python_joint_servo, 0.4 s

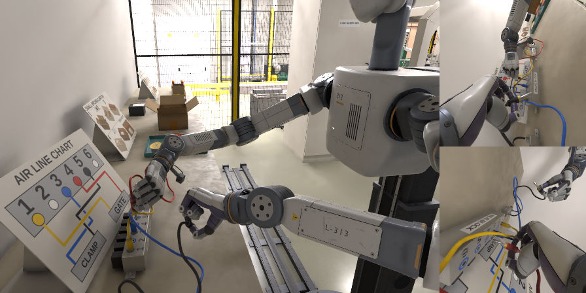R joints 59 15 -56 60 103 -38 -130, 746 37 113, 82 38 -42, -42 91 0, 3, tips 19 34 106, 18 57 109, 6 45 63, -10 43 56, -22 42 51. L joints 61 65 -74 112 55 -18 -14, 600 190 143, 66 -9 -75, -31 87 -38, 2, tips 19 -34 106, 18 -57 109, 6 -45 62, -10 -43 56, -22 -42 51. Torso joints 720. Base. Camera 595 703 525, -13 -93 -35, -99 14 -1
right.servo_j([1.032, 0.262, -0.981, 1.039, 1.800, -0.659, -2.267])
right.gripper.move(0.003)
right.move_thumb(0.019, 0.034, 0.106)
right.move_index(0.018, 0.057, 0.109)
right.move_middle(0.006, 0.045, 0.063)
right.move_ring(-0.010, 0.043, 0.056)
right.move_little(-0.022, 0.042, 0.051)
left.servo_j([1.071, 1.127, -1.285, 1.962, 0.954, -0.321, -0.243])
left.gripper.move(0.002)
left.move_thumb(0.019, -0.034, 0.106)
left.move_index(0.018, -0.057, 0.109)
left.move_middle(0.006, -0.045, 0.062)
left.move_ring(-0.010, -0.043, 0.056)
left.move_little(-0.022, -0.042, 0.051)
torso.move(0.720)
base.move(0.000, 0.000, 0.000)

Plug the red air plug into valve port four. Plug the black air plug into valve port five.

right.gripper.move(0.000)
right.move_thumb(0.018, 0.043, 0.101)
right.move_index(0.020, 0.046, 0.102)
right.move_ring(-0.010, 0.043, 0.055)
right.move_little(-0.021, 0.041, 0.051)
left.servo_j([1.071, 1.127, -1.285, 1.962, 0.954, -0.322, -0.244])
left.gripper.move(0.000)
left.move_thumb(0.019, -0.043, 0.101)
left.move_index(0.021, -0.045, 0.101)
left.move_little(-0.021, -0.041, 0.051)
